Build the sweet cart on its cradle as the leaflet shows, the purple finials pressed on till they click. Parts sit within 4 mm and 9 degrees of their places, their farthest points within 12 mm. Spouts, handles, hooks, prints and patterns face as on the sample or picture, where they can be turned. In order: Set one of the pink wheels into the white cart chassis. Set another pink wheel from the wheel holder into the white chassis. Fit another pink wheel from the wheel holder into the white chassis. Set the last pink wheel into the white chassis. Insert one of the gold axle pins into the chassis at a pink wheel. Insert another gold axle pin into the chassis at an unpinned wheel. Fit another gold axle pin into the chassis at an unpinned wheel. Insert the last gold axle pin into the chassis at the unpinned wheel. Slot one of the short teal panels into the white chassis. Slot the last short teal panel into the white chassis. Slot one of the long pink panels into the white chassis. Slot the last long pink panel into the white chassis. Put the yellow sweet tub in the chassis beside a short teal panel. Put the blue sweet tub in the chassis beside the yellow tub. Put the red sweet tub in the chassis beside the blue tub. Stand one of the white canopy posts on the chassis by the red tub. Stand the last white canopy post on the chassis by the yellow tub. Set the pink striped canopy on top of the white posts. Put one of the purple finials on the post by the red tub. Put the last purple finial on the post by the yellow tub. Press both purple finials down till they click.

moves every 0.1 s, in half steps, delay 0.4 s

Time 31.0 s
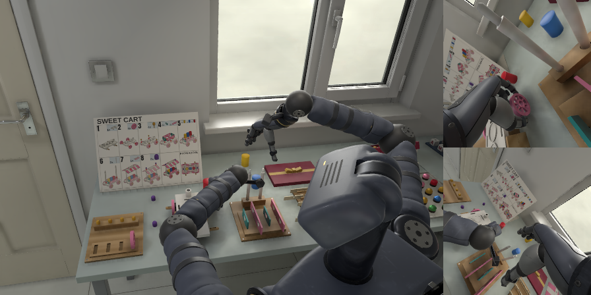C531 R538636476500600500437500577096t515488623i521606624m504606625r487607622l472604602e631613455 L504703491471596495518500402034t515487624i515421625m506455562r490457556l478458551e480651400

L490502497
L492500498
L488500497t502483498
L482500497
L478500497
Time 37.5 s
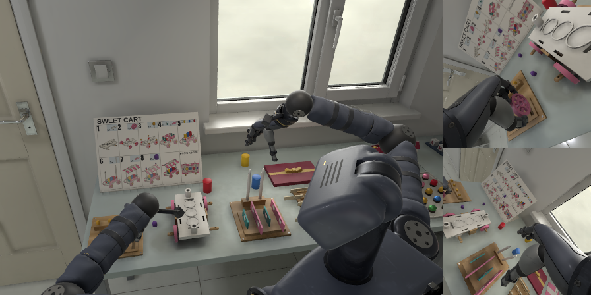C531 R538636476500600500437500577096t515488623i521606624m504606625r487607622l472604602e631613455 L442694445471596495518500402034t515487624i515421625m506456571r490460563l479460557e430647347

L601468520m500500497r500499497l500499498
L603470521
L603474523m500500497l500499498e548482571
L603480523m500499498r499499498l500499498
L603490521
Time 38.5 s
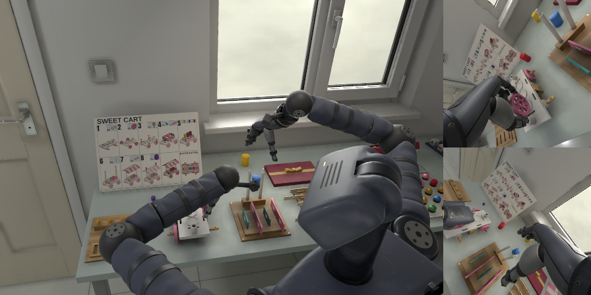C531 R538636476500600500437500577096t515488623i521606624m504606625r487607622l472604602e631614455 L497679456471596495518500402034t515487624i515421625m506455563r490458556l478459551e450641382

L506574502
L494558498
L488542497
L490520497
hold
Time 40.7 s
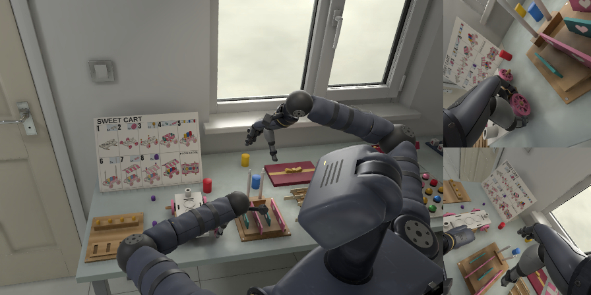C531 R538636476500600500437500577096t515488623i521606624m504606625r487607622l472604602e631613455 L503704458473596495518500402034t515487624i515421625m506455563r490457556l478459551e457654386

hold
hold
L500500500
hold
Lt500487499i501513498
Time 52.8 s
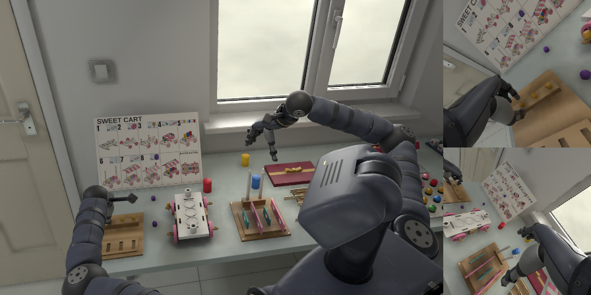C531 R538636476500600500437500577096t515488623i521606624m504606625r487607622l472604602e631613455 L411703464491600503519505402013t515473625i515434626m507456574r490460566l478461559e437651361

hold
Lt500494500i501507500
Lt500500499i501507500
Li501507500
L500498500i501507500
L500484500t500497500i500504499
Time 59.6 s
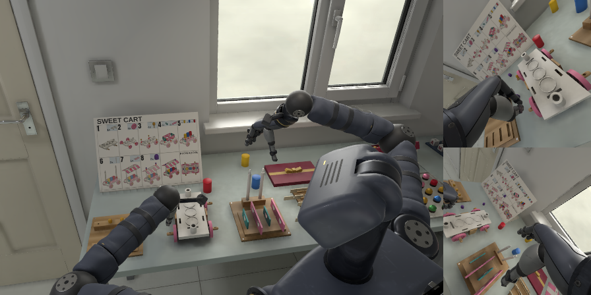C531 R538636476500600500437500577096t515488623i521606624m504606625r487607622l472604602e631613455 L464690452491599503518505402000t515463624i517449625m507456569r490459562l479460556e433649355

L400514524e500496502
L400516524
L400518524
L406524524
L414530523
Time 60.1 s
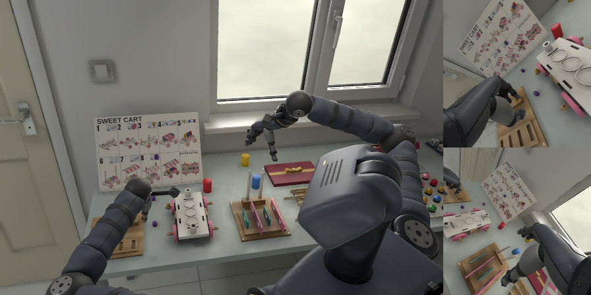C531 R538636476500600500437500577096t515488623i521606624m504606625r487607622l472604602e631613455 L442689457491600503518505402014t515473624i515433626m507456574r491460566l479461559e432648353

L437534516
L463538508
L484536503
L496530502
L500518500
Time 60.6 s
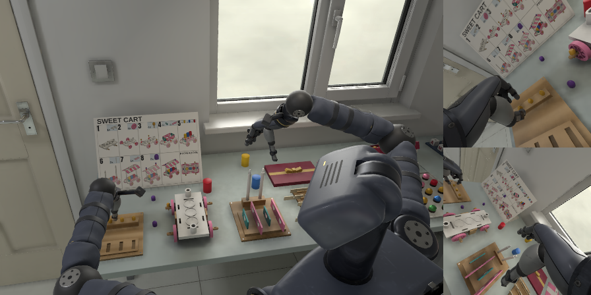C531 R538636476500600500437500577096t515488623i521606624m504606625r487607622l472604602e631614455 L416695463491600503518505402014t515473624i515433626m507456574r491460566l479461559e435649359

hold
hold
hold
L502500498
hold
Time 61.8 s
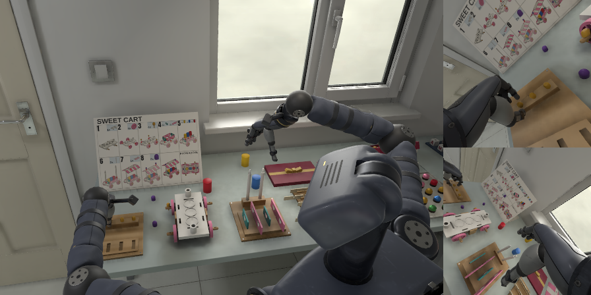C531 R538636476500600500437500577096t515488623i521606624m504606625r487607622l472604602e631614455 L411704464490599503518505402014t515473624i515433626m507456574r491460566l479461559e437652361

Lt500494500i501506500
Lt500494500i500506500
Lt500495500i500506500
Lt500499500
Lt501495498i501506498m500500499r499500499
Lt501490497i502510496m500500497r500500497l500499498
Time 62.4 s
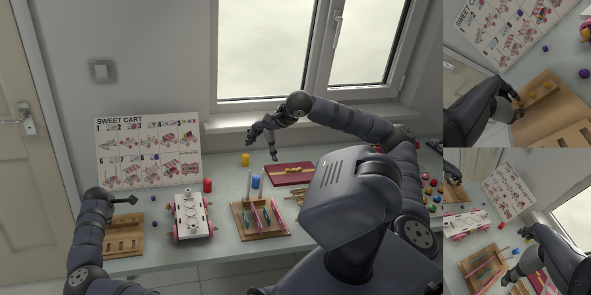C531 R538636476500600500437500577096t515488623i521606624m504606625r487607622l472604602e631614455 L411703464491599503518505402006t515469625i516439626m507456574r491460566l479461559e437652361

Lt501487496i502512495l501500497
Lm500500497r500500497l501499497
Lt502486496i502512496m500500497r500500497l501499498
Lm500500497r500500497l501500498
Lt502487496m500500497r500500497l500500498
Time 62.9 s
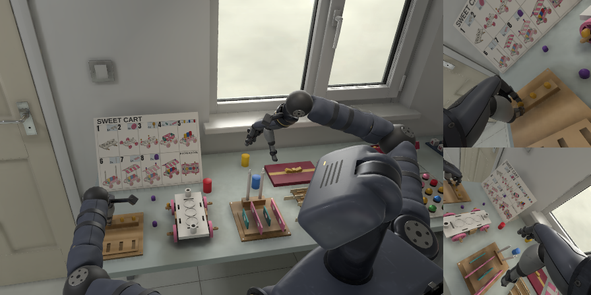C531 R538636476500600500437500577096t515488623i521606624m504606625r487607622l472604602e631614455 L411703464490599503518505402002t515467625i516443626m507456573r490460565l478461559e437652361

hold
Lm500500497r500500497l500500498
hold
Lm500500497r500499498l500499498
hold
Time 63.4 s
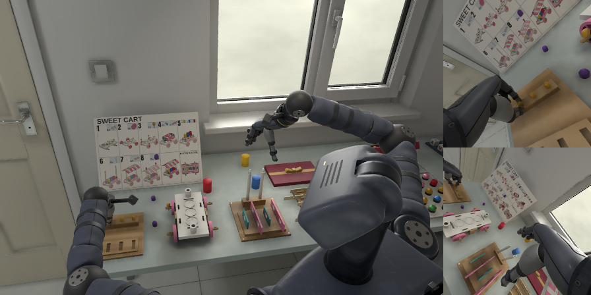C531 R538636476500600500437500577096t515488623i521606624m504606625r487607622l472604602e631614455 L411703464491599503518505402001t514466625i516443626m507456568r491460560l479460555e437652361

Lm500500497
Lm500499498r499499499l500499499
L500498500
L500486500
L502474500t503488496r500498499
L506466498
L514464495
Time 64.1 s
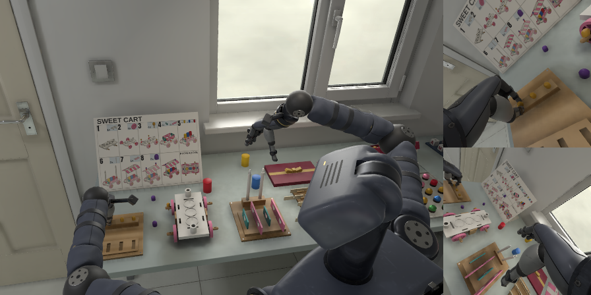C531 R538636476500600500437500577096t515488623i521606624m504606625r487607622l472604602e631614455 L411703464491599503518505402001t514466624i516443626m507455563r490459557l478459552e437652361

L539462490e487480479
L565464484e484480471
L583468479e484484469
L594474476
L598476476
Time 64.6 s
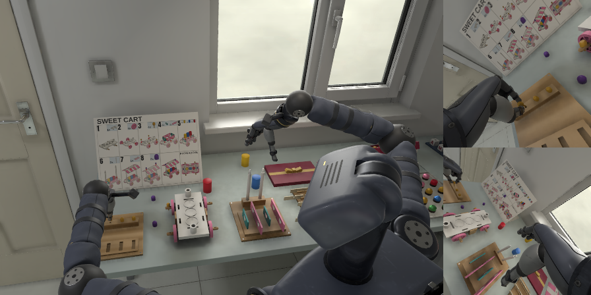C531 R538636476500600500437500577096t515488623i521606624m504606625r487607622l472604602e631614455 L413696464490599503518505402002t515466624i516443626m507455563r490457556l478458551e436650360

L598478476
L596482476
L596484476
L596490478
L589496480
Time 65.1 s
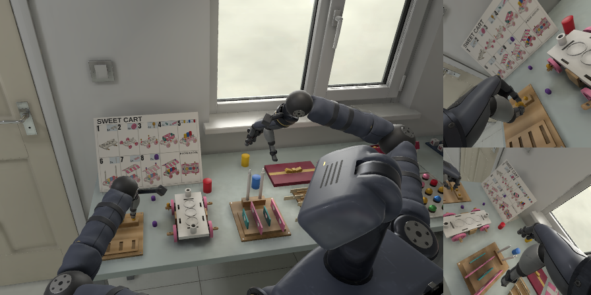C531 R538636476500600500437500577096t515488623i521606624m504606625r487607622l472604602e631614455 L437688458490599504518505402002t515466624i516443626m507455563r490457556l478458551e432646353

L565512484498502498500e503502508
L541524491
L518532495
L504534498
L500522500
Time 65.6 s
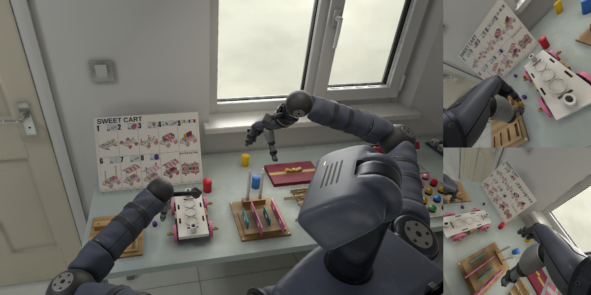C531 R538636476500600500437500577096t515488623i521606624m504606625r487607622l472604602e631614455 L462685452490599504518505402002t515466624i516443626m507455563r490457556l478458551e432646354

hold
hold
hold
hold
L496512500
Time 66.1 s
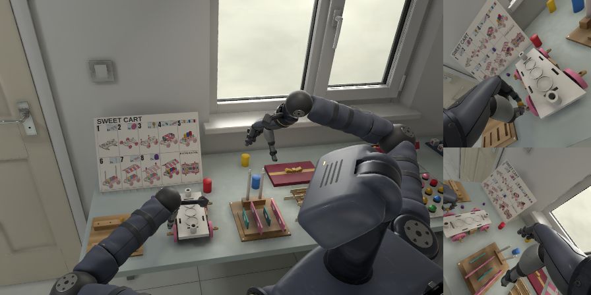C531 R538636476500600500437500577096t515488623i521606624m504606625r487607622l472604602e631613455 L465692451491600503517504402002t515466624i516443626m507455563r490457556l478458551e433649355

L496522500498500500500
L498524500
L500518500
L500510500
hold
hold
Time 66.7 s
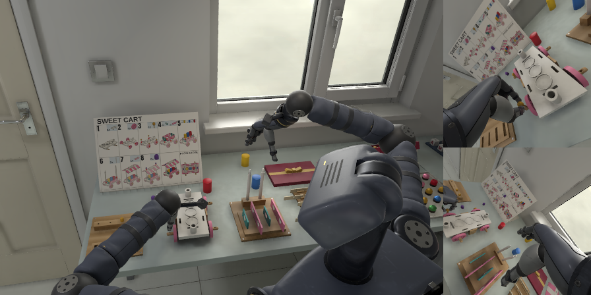C531 R538636476500600500437500577096t515488623i521606624m504606625r487607622l472604602e631613455 L465695451491600502517504402002t515466624i516443626m507455563r490457556l478458551e433650355

L502508500
L502514500
L500516500
L500514500
L500508498
hold
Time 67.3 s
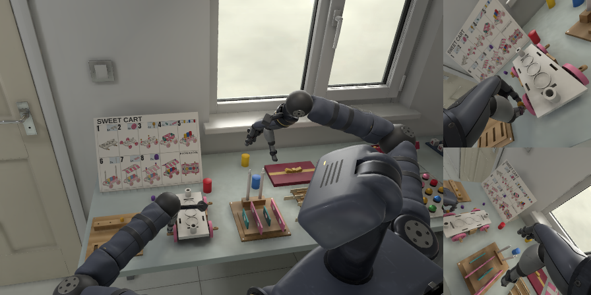C531 R538636476500600500437500577096t515488623i521606624m504606625r487607622l472604602e631613455 L465698451491600502517504402002t515466624i516443626m507455563r490457556l478458551e434652355

L500500500
L500500500
Lt502491498i501509497
Lt500497499i500503499
L500500500500498500500t500501500i500499500
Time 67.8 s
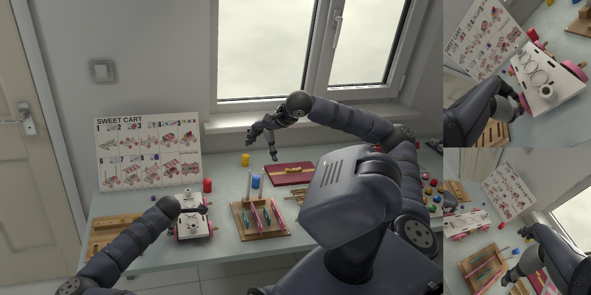C531 R538636476500600500437500577096t515488623i521606624m504606625r487607622l472604602e631613455 L465701451491600502517504402002t515466624i516443626m507455563r490457556l478458551e434653355

Lt500502500i500498500
L500500500500500500500t500503500i500497500
Lt500504500i499496500
L500496500t500506500i499492500m500502503r500502504l501502502
L500478500t500503500m500501503r500501504l500501503
L496460502t500501500m500501507r500502507l501502506
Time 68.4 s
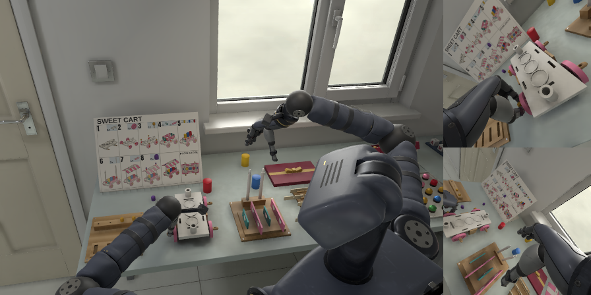C531 R538636476500600500437500577096t515488623i521606624m504606625r487607622l472604602e631613455 L465701451491600502518504402005t515468625i516442626m507455563r490457556l478458551e434653355

L475460508i500499500m500500504
L449468517r500500504l500500503e492476494
L420482525m499500502r500500502l500500502e494478496
L402494532502500500500r500500502l500500502
L396502535m500500502
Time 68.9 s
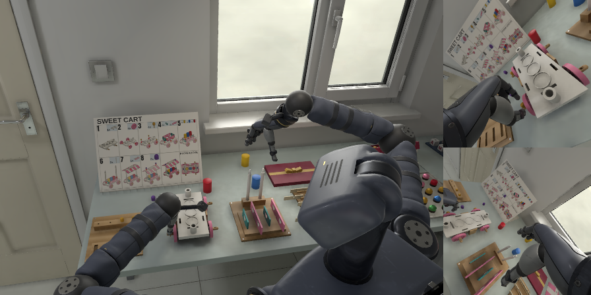C531 R538636476500600500437500577096t515488623i521606624m504606625r487607622l472604602e631613455 L465696451491600502518504402013t515473625i515434626m507456566r490459560l478460554e434651355

L396508535m500500502r500500502
L398514536502500502500m500500502
L402520534m500500502
L426530525m500500502
L453536515502498500500m500500502
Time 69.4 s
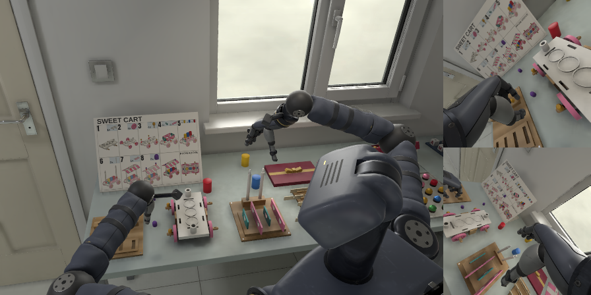C531 R538636476500600500437500577096t515488623i521606624m504606625r487607622l472604602e631613455 L443692458491600503518504402012t515473625i515434626m506457570r490459565l479461559e433648355

L480538507
L496534502
L502520500
L500506500
hold
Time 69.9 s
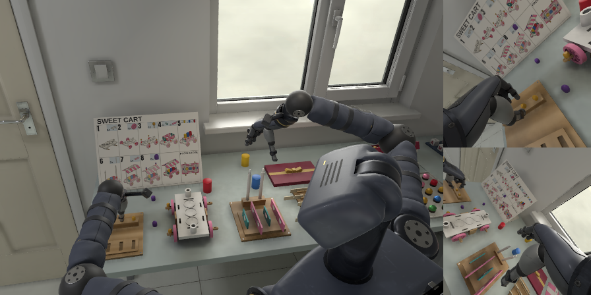C531 R538636476500600500437500577096t515488623i521606624m504606625r487607622l472604602e631613455 L421699466491600503518505402012t515473625i515434626m506457573r490459566l479461559e436650361

hold
Lt500495500i500506500
Lt500494500i500507500
Lt500494500i500507500
Lt500494500i501508500
Lt500494500i501507500
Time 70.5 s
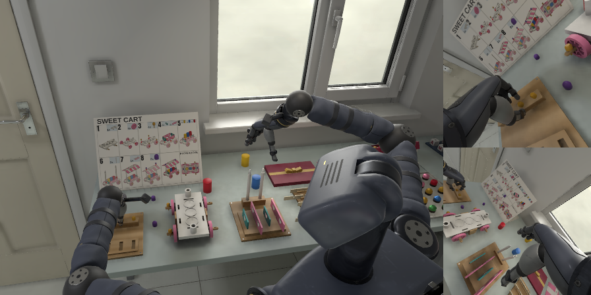C531 R538636476500600500437500577096t515488623i521606624m504606625r487607622l472604602e631613455 L421703466491600504518505402012t515473625i515434626m506457574r490459566l479461559e437652361

Lt500498499i501505499
Lt501494498i501507497r500500499
Lt501490496i502511495m500500497r500500497l500500498
Lt502486495i502512495l501500497
Lm500500497r500500497
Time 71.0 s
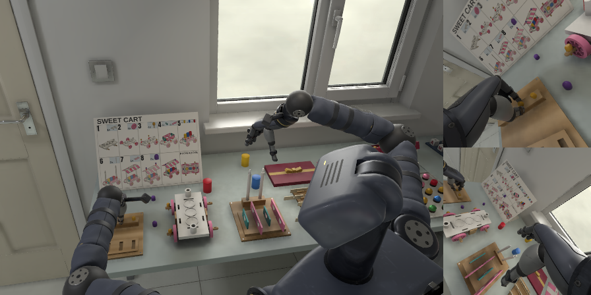C531 R538636476500600500437500577096t515488623i521606624m504606625r487607622l472604602e631613455 L421703466491600504518505402002t515466625i516442627m506457574r490459566l479461559e437652361

Li502512496m500500497r500500497l501499498
Lt501488497m500500497r500500497l500500498
Lm500500497r500500497l500500498
L500496500
L500482500m500500497r500500497l500499498
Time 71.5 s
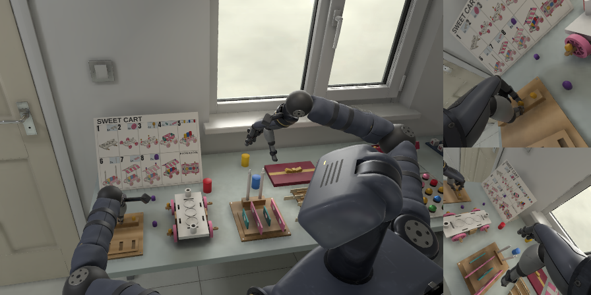C531 R538636476500600500437500577096t515488623i521606624m504606625r487607622l472604602e631613455 L420703466491600504518505402000t515465624i516443626m506457571r490459563l479461557e437652361

L502464500e494478500
L516450505
L533446510t502488496m500500497r499499498l500499498
L563452518
L586460527
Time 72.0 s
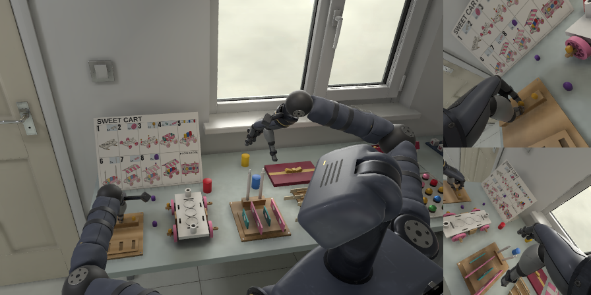C531 R538636476500600500437500577096t515488623i521606624m504606625r487607622l472604602e631613455 L421701466491600504518505402001t515465625i516443626m506456567r490460559l479460554e437652361

L600470532m500499499r500499499
L604478533e522484537
L604484531500502500500
L604486531
L606490533
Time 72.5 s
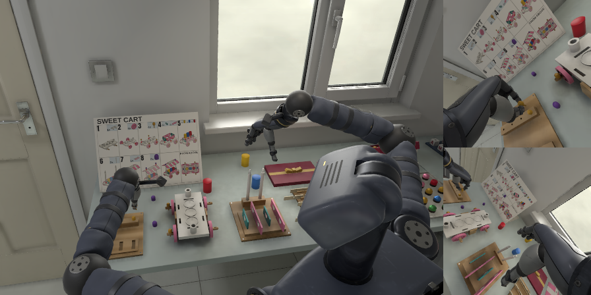C531 R538636476500600500437500577096t515488623i521606624m504606625r487607622l472604602e631613455 L436689471491600504518506402000t515465624i516443626m507456564r490459557l478458551e437646364

L606492535
L606496533
L606496531e551492551
L604500531e555492550
L598504530e559498548
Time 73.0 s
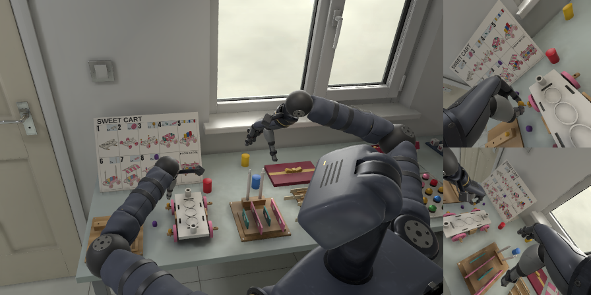C531 R538636476500600500437500577096t515488623i521606624m504606625r487607622l472604602e631613455 L464685480491600504518505402001t515465624i516443626m507455563r490458556l478458551e445644376

L577516525e550508535
L551526515e535512522
L526534508e518518507
L508536502e506516500
L498524500
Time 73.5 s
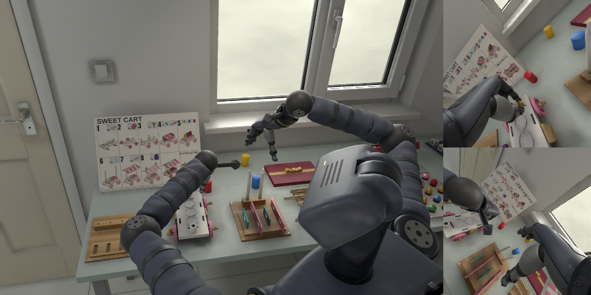C531 R538636476500600500437500577096t515488623i521606624m504606625r487607622l472604602e631613455 L492685488491600504517505402001t515465624i516443626m507455563r490458556l478458551e460643390

hold
hold
hold
L500508498496500500500
L500518498492500499500
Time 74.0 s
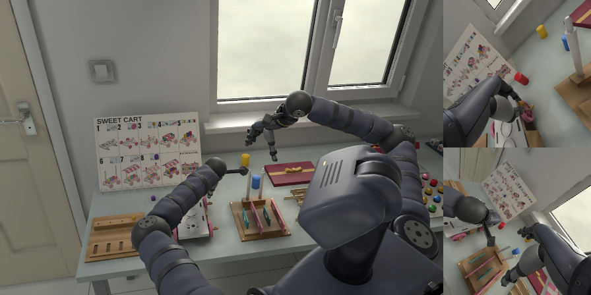C531 R538636476500600500437500577096t515488623i521606624m504606625r487607622l472604602e631614455 L496693490491600504518505402001t515465624i516443626m507455563r490458556l478458551e465646393

L500516498
L500508500
L500508500
L500512500
L500510500
hold
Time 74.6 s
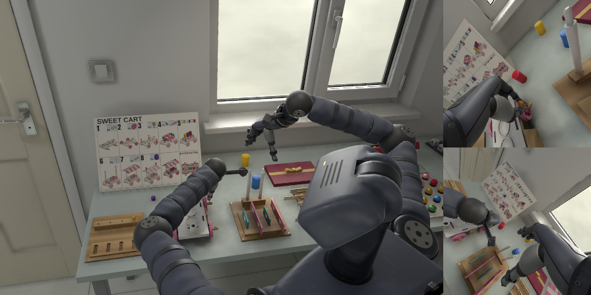C531 R538636476500600500437500577096t515488623i521606624m504606625r487607622l472604602e631614455 L496695489491600500518502402001t515465624i516443626m507455563r490458556l478458551e466647394

hold
hold
L500506498
L500514500
L498518500
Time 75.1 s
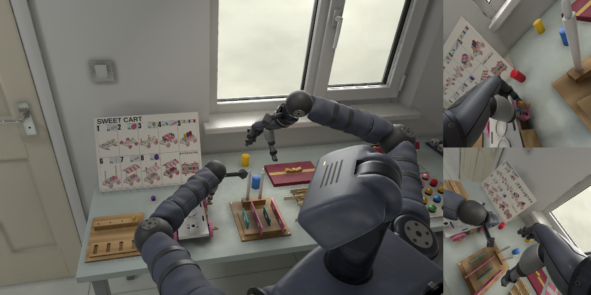C531 R538636476500600500437500577096t515488623i521606624m504606625r487607622l472604602e631614455 L496697489491600500518502402001t515465624i516443626m507455563r490458556l478458551e466648394

L500514500
L500508498
hold
hold
hold
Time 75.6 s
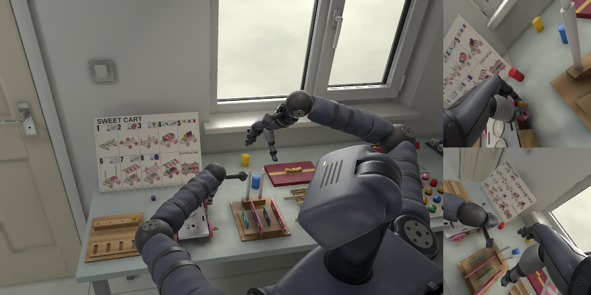C531 R538636476500600500437500577096t515488623i521606624m504606625r487607622l472604602e631614455 L496700489491600500517502402001t515465624i516443626m507455563r490458556l478458551e466650394

Lt501494498i501507498
Lt499500500i500501500
Lt500502500i500499500
Lt500503500i500497500
Lt501503500i500496500
L500496500t500507500i499491499m500500502r500501502l500501501
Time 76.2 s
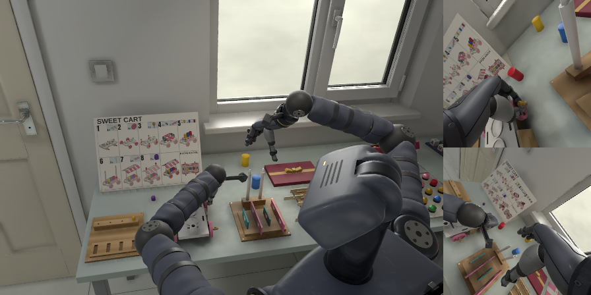C531 R538636476500600500437500577096t515488623i521606624m504606625r487607622l472604602e631614455 L496701489491600500518502402001t515466624i516443626m507455563r490458556l478458551e466650393

L500478500t500504500i499493499m500501505l500501504
L496456500m500501504r500501506l500501503
L482440495i500499500m500501507l501501505
L465438488m500499504l501501504
L435452478m500499504r500500502l501501504e452474469
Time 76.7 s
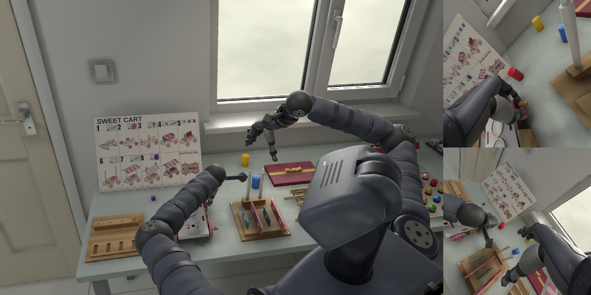C531 R538636476500600500437500577096t515488623i521606624m504606625r487607622l472604602e631614455 L496700489491600500518502402011t515471625i516436626m507455564r490459557l478459552e466650393

L408470470502500500500m500500502r500500502e437482454
L394490465m499500502r500500502
L392504465r500500502l500500501
L392514465m500500502r500500502
L394520465502500500500
